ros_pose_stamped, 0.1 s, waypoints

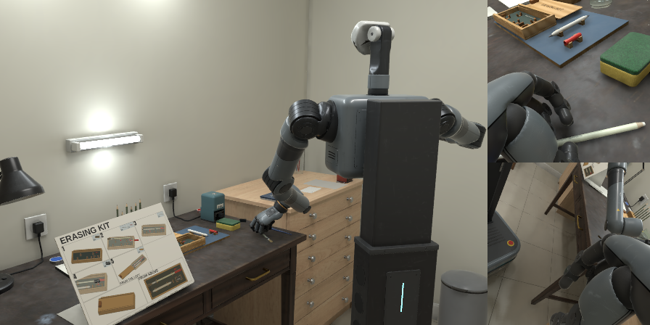R 526 -364 232, 1 1 -100, -32 95 1, 16, tips 17 23 124, 26 69 125, 6 44 75, -13 40 67. L 609 235 11, 41 8 -91, 32 -95 6, 9, tips 17 -29 108, 26 -64 109, 6 -44 75, -13 -40 67. Base. Camera -1341 694 696, 96 -19 -19, -19 -98 0
right_pose: {position: {x: 0.5258, y: -0.3642, z: 0.2320}, orientation: {x: -0.162, y: 0.987, z: 0.005, w: 0.004}}
right_gripper: {position: 0.0165}
right_thumb: {thumb_x: 0.0171, thumb_y: 0.0235, thumb_z: 0.1237}
right_index: {index_x: 0.0255, index_y: 0.0689, index_z: 0.1247}
right_middle: {middle_x: 0.0056, middle_y: 0.0440, middle_z: 0.0749}
right_ring: {ring_x: -0.0131, ring_y: 0.0402, ring_z: 0.0668}
left_pose: {position: {x: 0.6087, y: 0.2353, z: 0.0109}, orientation: {x: -0.963, y: -0.165, z: -0.215, w: 0.004}}
left_gripper: {position: 0.0088}
left_thumb: {thumb_x: 0.0171, thumb_y: -0.0286, thumb_z: 0.1076}
left_index: {index_x: 0.0255, index_y: -0.0639, index_z: 0.1088}
left_middle: {middle_x: 0.0056, middle_y: -0.0437, middle_z: 0.0750}
left_ring: {ring_x: -0.0131, ring_y: -0.0403, ring_z: 0.0667}
base: {forward: 0.0000, left: 0.0000, turn_left: 0.000}

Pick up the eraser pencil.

right_pose: {position: {x: 0.5259, y: -0.3642, z: 0.2320}, orientation: {x: -0.163, y: 0.987, z: 0.003, w: 0.005}}
right_gripper: {position: 0.0169}
right_thumb: {thumb_x: 0.0172, thumb_y: 0.0233, thumb_z: 0.1238}
right_index: {index_x: 0.0255, index_y: 0.0696, index_z: 0.1248}
right_middle: {middle_x: 0.0056, middle_y: 0.0436, middle_z: 0.0749}
right_ring: {ring_x: -0.0130, ring_y: 0.0399, ring_z: 0.0663}
left_pose: {position: {x: 0.6089, y: 0.2353, z: 0.0054}, orientation: {x: -0.963, y: -0.165, z: -0.215, w: 0.005}}
left_gripper: {position: 0.0089}
left_thumb: {thumb_x: 0.0173, thumb_y: -0.0287, thumb_z: 0.1073}
left_index: {index_x: 0.0255, index_y: -0.0641, index_z: 0.1091}
left_middle: {middle_x: 0.0056, middle_y: -0.0438, middle_z: 0.0755}
left_ring: {ring_x: -0.0131, ring_y: -0.0407, ring_z: 0.0668}
base: {forward: -0.0003, left: 0.0000, turn_left: 0.000}
